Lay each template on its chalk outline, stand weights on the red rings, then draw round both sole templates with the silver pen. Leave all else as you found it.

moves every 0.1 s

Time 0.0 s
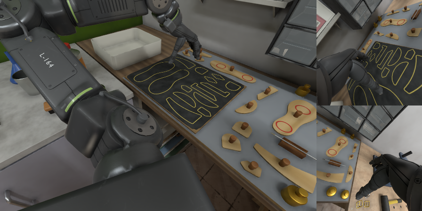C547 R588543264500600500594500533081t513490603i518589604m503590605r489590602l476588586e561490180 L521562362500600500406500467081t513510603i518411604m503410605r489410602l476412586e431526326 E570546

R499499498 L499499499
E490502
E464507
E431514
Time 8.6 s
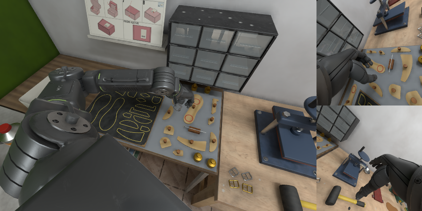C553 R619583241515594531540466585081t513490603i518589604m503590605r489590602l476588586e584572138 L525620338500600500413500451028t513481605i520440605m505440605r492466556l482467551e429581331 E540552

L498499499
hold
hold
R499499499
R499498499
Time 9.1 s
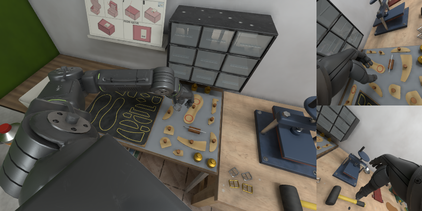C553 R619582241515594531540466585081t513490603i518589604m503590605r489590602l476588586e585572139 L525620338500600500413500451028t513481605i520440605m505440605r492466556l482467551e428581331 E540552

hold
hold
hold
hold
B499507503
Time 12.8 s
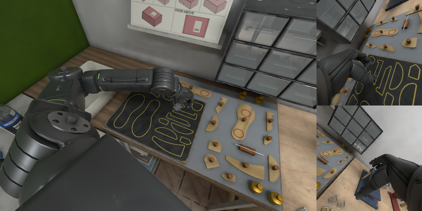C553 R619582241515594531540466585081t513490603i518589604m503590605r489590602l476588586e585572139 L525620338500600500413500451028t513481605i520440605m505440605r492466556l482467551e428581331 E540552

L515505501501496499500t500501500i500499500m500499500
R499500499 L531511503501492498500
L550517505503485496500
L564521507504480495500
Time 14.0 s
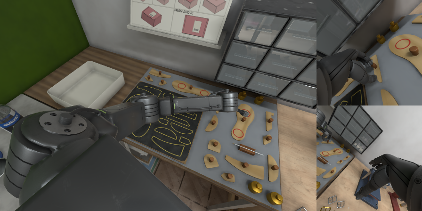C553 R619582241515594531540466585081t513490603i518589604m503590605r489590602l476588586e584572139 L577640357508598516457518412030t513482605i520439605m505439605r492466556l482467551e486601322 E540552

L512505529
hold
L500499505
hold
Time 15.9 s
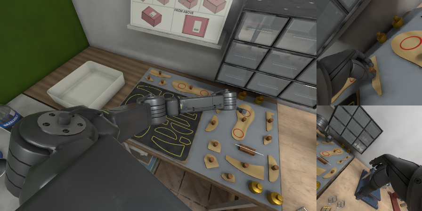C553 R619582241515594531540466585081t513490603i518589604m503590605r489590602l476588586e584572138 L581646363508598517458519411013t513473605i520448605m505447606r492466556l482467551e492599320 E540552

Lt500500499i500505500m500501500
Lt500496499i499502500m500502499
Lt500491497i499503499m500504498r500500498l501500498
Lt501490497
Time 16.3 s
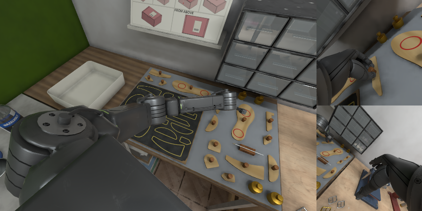C553 R619582241515594531540466585081t513490603i518589604m503590605r489590602l476588586e584572138 L581646363508598517458519411011t513473605i520449606m505448606r492466555l482467550e492599320 E540552

Lt501492498i500502499r500500497
Lt501493498l500500498
Lr500500498
Lt500493498r500500498l500500498
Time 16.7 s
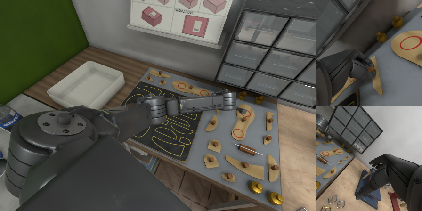C553 R619582241515594531540466585081t513490603i518589604m503590605r489590602l476588586e584572138 L581646363508598517458519411011t513472604i520449606m505448606r492467552l482467547e492599320 E540552

hold
Li499503498r500499498l501499498
hold
Lr500499498
Lm500504498l500499499
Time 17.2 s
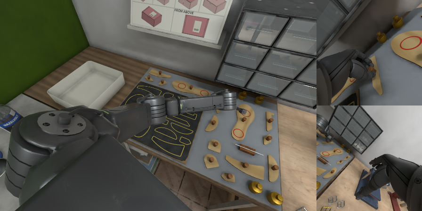C553 R619582241515594531540466585081t513490603i518589604m503590605r489590602l476588586e584572138 L581646363508598517458519411011t513472604i520449605m505448605r492466549l483466545e492599320 E540552

Lt500492498
Lr500499499l500499499
Li499504499
Lm500505498l500500499
Lr499499499
L495493499500502500500t501491497
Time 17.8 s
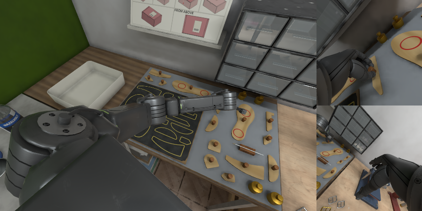C553 R619582241515594531540466585081t513490603i518589604m503590605r489590602l476588586e584572138 L581646363508598517458519411011t513472605i520449605m506448605r491464548l482465544e492599320 E540552

L488482497500504500500
L474475494500514500500
L456476491500527500500e432497528
L443482488500540500500e413489531
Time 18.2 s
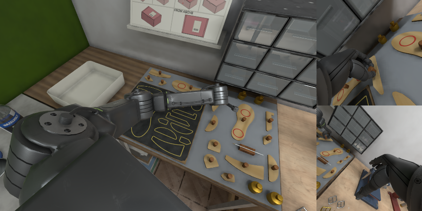C553 R618582241514594531540466585081t513490603i518589604m503590605r489590602l476588586e583572139 L571638362511598516442519421010t513472604i520449605m506448605r491464548l482465543e480600325 E540552

L438489486500547500500e409478529
L439495485499550500500
L442499485499551500500
L442500486498550500500
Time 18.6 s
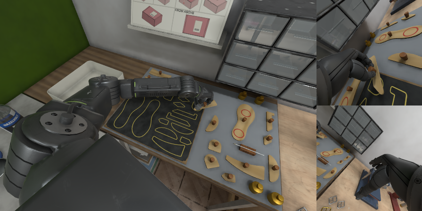C553 R619582241515594531540466585081t513490603i518589604m503590605r489590602l476588586e585572138 L553637356516598508408518466010t513472604i520449605m506448605r491464548l482465543e453591334 E540552

L440500488498549499500
L441502489498544499500
L445507490499537498500
L458512491499526498500
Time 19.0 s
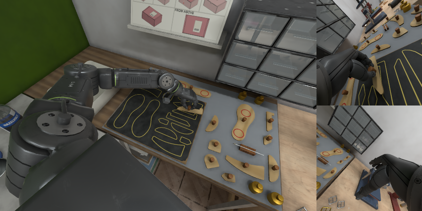C553 R619582241515594531540466585081t513490603i518589604m503590605r489590602l476588586e585572138 L534639352518598498403518513010t513472604i520449605m506448605r491464548l482465543e437580335 E540552

L475514494
L490513497499506499500
L497511499
L499507500
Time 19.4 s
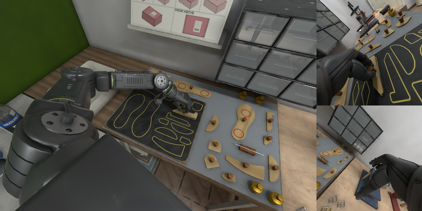C553 R619582241515594531540466585081t513490603i518589604m503590605r489590602l476588586e585572138 L529644351519598495404519522010t513472604i520449605m506448605r491464548l482465543e434582333 E540552

hold
L499501499
Lt499492498r500500499l500499499
hold
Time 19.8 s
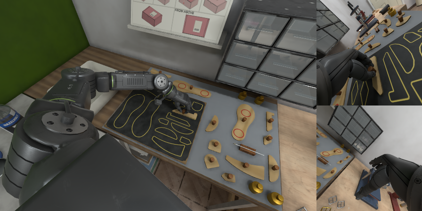C553 R619582241515594531540466585081t513490603i518589604m503590605r489590602l476588586e585572138 L529644351519598495404519521010t513472604i520449605m506448605r491464547l482465543e435582333 E540552

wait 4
L500500499
hold
hold
L500498499
L500497499
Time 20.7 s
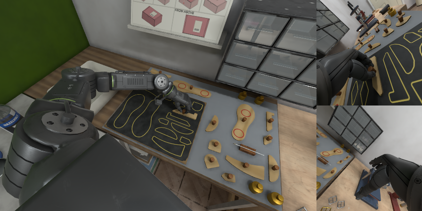C553 R619582241515594531540466585081t513490603i518589604m503590605r489590602l476588586e585572138 L530644351519598495404519522011t513472605i520449605m506448605r491464547l482464543e435582333 E540552

L500497500500501500500
L500498500500502500500
L500499500500503500500
L500499500
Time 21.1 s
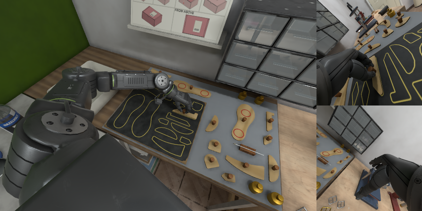C553 R619582241515594531540466585081t513490603i518589604m503590605r489590602l476588586e585572138 L530644351518598495405519524011t513472605i520449605m506448605r491464547l482464543e435582333 E540552

L500500500500502500500
L499502500
hold
hold
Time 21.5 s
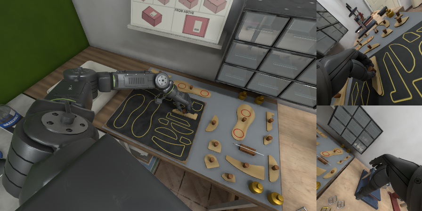C553 R619582241515594531540466585081t513490603i518589604m503590605r489590602l476588586e584572138 L530644351518598495405519525011t513472605i520449605m506448605r491464547l482464543e436583333 E540552

hold
Lt501493498i500503499m499504498
Lt500498500i500501500m500501500
Lt500501500i500499500m500499500
Lt500501500i500499500
Lt500502500i500498500m500498500
Lt500503500i500497500m500498500
Lt500507500i500494500m500494500r500501501l500501501
Lt500508500i500493500m500493500r500502503l501502502
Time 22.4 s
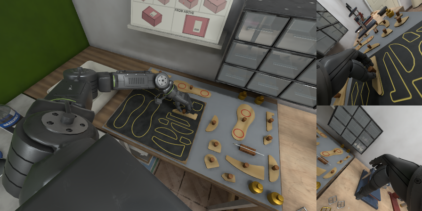C553 R619582241515594531540466585081t513490603i518589604m503590605r489590602l476588586e584572138 L530644351518598495405519525019t512476605i520445605m505444606r491464547l481465543e436583333 E540552

Lm500495500r500501505l501503504
Lr500501504l501501504
hold
Lr500500502l500501502
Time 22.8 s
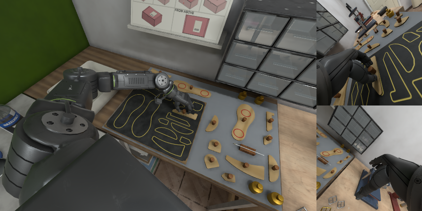C553 R619582241515594531540466585081t513490603i518589604m503590605r489590602l476588586e584572138 L530644351518598495405519525030t512482605i520439605m505439606r491466553l482467548e436583333 E540552

Ll500500501
Lr500500502l500500501
Lr500500502l500500501
L499496499l500500501
L498493500l500500502
L497486500r500500501
L497481503500498500500
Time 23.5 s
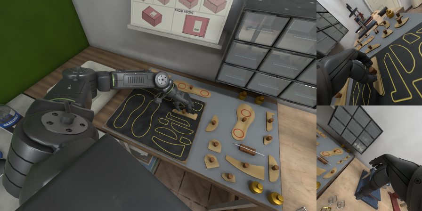C553 R619582241515594531540466585081t513490603i518589604m503590605r489590602l476588586e584572138 L529642351518598495405519525030t512482605i520439605m505439606r491466555l482467550e435582334 E540552

L503478517501488502500
L509480532501476504500
L514486545500463507500
L517493549500455508500
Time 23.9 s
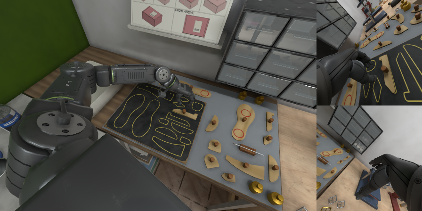C553 R619582241515594531540466585081t513490603i518589604m503590605r489590602l476588586e585572138 L532636360515599499401515503030t512482605i520439605m505439606r491466556l482467550e436578336 E540552

L518499549499451509500
L520503550498450509500
L523508555498453508500
L526512559498458506500
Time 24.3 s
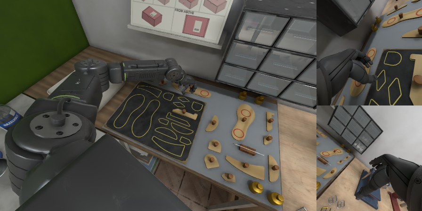C553 R619582241515594531540466585081t513490603i518589604m503590605r489590602l476588586e585572138 L538637377504600501413503450030t512482605i520439605m505439606r491466556l482467550e448579338 E540552

L526512555499472504500
L522510545500485502500
L513505528
L505502514
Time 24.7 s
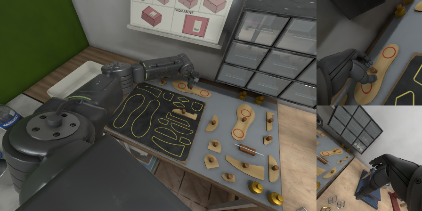C553 R619582241515594531540466585081t513490603i518589604m503590605r489590602l476588586e584572138 L545640393500600499428499430030t512482605i520439605m505439606r491466556l482467550e466582338 E540552

hold
L499500500
hold
hold
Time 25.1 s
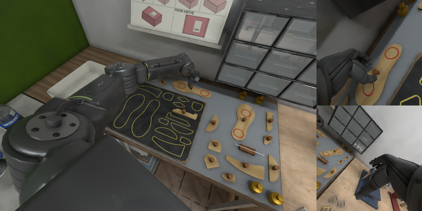C553 R619582241515594531540466585081t513490603i518589604m503590605r489590602l476588586e584572138 L546641395500600500428500430030t512482605i520439605m505439606r491466556l482467550e468582338 E540552

hold
L499506500t500496500i500502500m500503500e504499500
L499512499t500494500i500504500m500506500
L499514499t500494500i500504500
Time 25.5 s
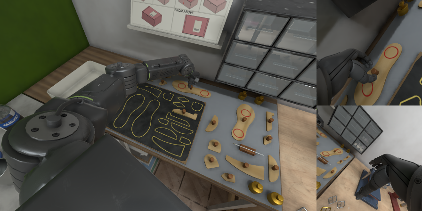C553 R619582241515594531540466585081t513490603i518589604m503590605r489590602l476588586e584572138 L546642395500600500429500430025t512479605i520441605m505442606r491466556l482467550e468582338 E540552

L500512499t500494499i500505500m500506499
Lt500495499i500505500m500506499
Lt500495500i500505500m500505500
Lt500501500i499505500m500504500
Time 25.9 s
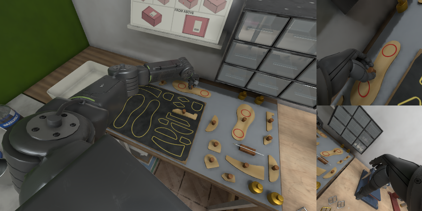C553 R619582241515594531540466585081t513490603i518589604m503590605r489590602l476588586e584572138 L546646395500600500428500430014t513474604i520447605m506449605r491466556l482467550e469583337 E540552

Lt500502500i499505500m500499500
Li500505500
Li500505500
Lt500496499i500501499m500502499l501500499
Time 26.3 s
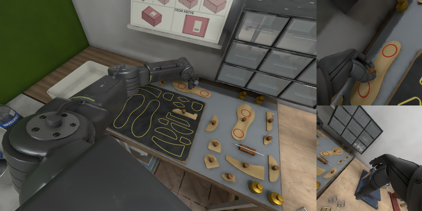C553 R619582241515594531540466585081t513490603i518589604m503590605r489590602l476588586e584572138 L546646395500600500428500430014t512476605i520452606m506448605r491466556l482467550e469583337 E540552

Lt501494499i499501499m500504499r500500498l501500498
hold
Lr500500497l500500498
Li500502499l500500498
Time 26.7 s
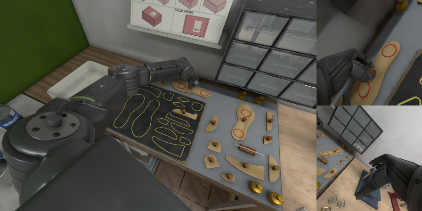C553 R619582241515594531540466585081t513490603i518589604m503590605r489590602l476588586e584572138 L546646395500600500428500430011t513474604i520452605m506449605r491466553l482467548e469583337 E540552

Lt500495499m499503499r500500498l500500498
L496492498t500494499r500500498
L492479497500501500500m500504499l500499498
L478468491500508500500t500494498i499502499r500499498
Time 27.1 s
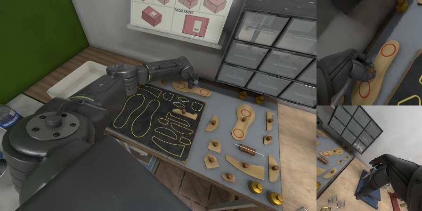C553 R619582241515594531540466585081t513490603i518589604m503590605r489590602l476588586e584572138 L545644394500600500428500430010t513474605i520452605m505449605r492466551l482467546e467582338 E540552

L458466481500518500500t500493498i499503499m500505498
L439472473499528500500t500492498r500499498l500499499
L427483467499536500500m499506498l500499498
L423491466499541500500t500491498r500499498
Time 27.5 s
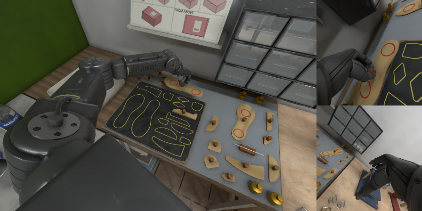C553 R619582241515594531540466585081t513490603i518589604m503590605r489590602l476588586e584572138 L529634387500600501413500451010t513474604i519453604m505450605r492465549l482465544e445577339 E540552

L422497465499545500500
R500500500 L423499465499547500500m500506497
L424499465499548499500
L423499464499548499500
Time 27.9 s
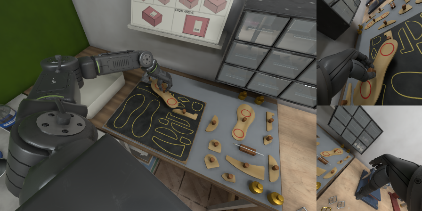C553 R619582241515594531540466585081t513490603i518589604m503590605r489590602l476588586e585572138 L503634376499600501400499501010t513473605i519453604m505450605r492465548l482465543e425572333 E540552

L423498465499547499500
L423499464499545499500
L423502465499542500500
L430509468499535500500
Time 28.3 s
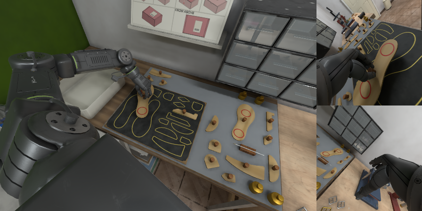C553 R619582241515594531540466585081t513490603i518589604m503590605r489590602l476588586e585572138 L478634365500600501414500551010t513473605i519453604m505450605r492465548l482465543e413565326 E540552

L442520473499526500500
L460525481499516500500
L478523489
L491517495499503501500
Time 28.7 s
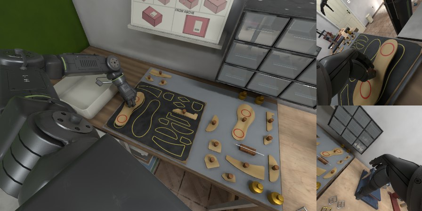C553 R619582241515594531540466585081t513490603i518589604m503590605r489590602l476588586e585571139 L462641358501600501429500570010t513473605i519453604m505450605r492465548l482465543e410562324 E540552

L498511498
L500507499
Lt499491497i500502500r500499499
hold
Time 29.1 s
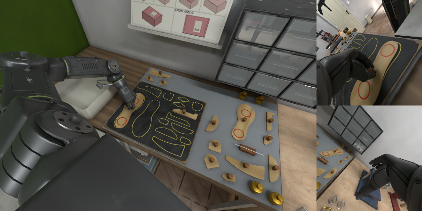C553 R619582241515594531540466585081t513490603i518589604m503590605r489590602l476588586e585571139 L462644357500600500429500571009t512473605i520453605m505450605r492464548l482465543e410564324 E540552

hold
L499496499
L499491499
L499491499500502500500
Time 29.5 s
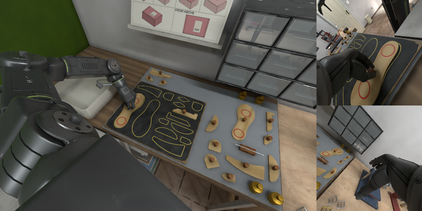C553 R619582241515594531540466585081t513490603i518589604m503590605r489590602l476588586e585571138 L462643357500600500429500570009t512473604i520453605m505450605r492464547l482465543e410563324 E540552

L499494499500504500500
L499497499500506500500t499493498
L499500499500506500500
L499504499500505500500t499494499i500501500m500505498r500501501
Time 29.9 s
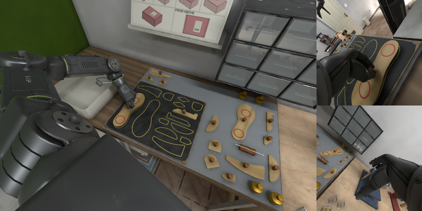C553 R619582241515594531540466585081t513490603i518589604m503590605r489590602l476588586e585571139 L461642357500600500433500574010t512473604i520453605m505450605r492464547l482465543e410563324 E540552

L499508499l501500501
L499508499
Lt499494498r500500501
hold
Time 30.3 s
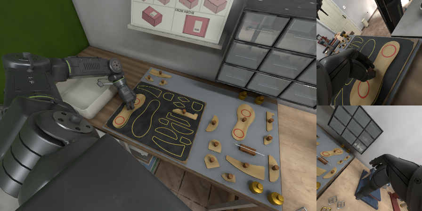C553 R619582241515594531540466585081t513490603i518589604m503590605r489590602l476588586e585572139 L461644357500600500435500576010t511474605i520453605m505450605r492465548l482465544e411565325 E540552

Lt500493497m500506497
L500500499t500492497i499501499
Lt500491497i499502499m500506497r500500499l500500499
L500497499t500494499i499500500m500505499
L500492499m500505498l500501500
L499490499500499500500i500501500r500500501
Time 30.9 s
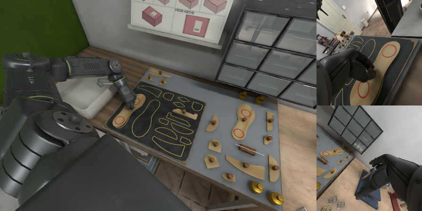C553 R619582241515594531540466585081t513490603i518589604m503590605r489590602l476588586e585571138 L461644357500600500435500576011t511474604i519453605m505450605r492465548l482465543e411565325 E540552

L500492499500497500500l500500501
L500496499500496500500
L500499499500495500500
L500502499500495500500
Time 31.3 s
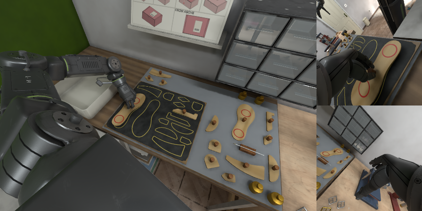C553 R619582241515594531540466585081t513490603i518589604m503590605r489590602l476588586e585572139 L462642357500600500432500573010t511474605i520453605m505450605r492465549l482466544e410563324 E540552

L499507498
L499508498
hold
L500502499
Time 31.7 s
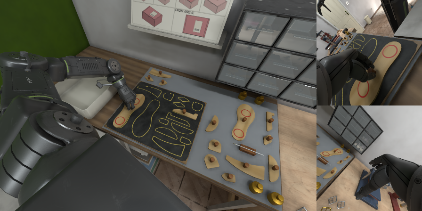C553 R619582241515594531540466585081t513490603i518589604m503590605r489590602l476588586e585571139 L461644357500600499430500571010t511474605i520453605m505450605r492465549l482466544e410564324 E540552

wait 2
Lt501492498
hold
L499498499
L499497499t501491498
L500497499501499500500t501492498r500500499
